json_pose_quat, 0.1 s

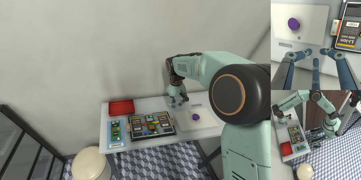R 542 26 859, -3 -21 -98, 18 96 -21, 25, tips 0 -20 146, 18 11 147, -18 10 147. Base. Camera 69 217 1390, 73 6 -68, 8 -100 0
{"arm": {"position": [0.542, 0.026, 0.859], "rotation": [0.007, -0.091, -0.990, 0.105], "gripper": 0.025, "thumb": [0.000, -0.020, 0.146], "index": [0.018, 0.011, 0.147], "middle": [-0.018, 0.010, 0.147]}, "base": [0.000, 0.000, 0.000]}

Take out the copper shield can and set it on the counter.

{"arm": {"position": [0.507, 0.061, 0.860], "rotation": [0.017, -0.258, -0.963, 0.070], "gripper": 0.026, "index": [0.019, 0.010, 0.146], "middle": [-0.019, 0.011, 0.147]}}
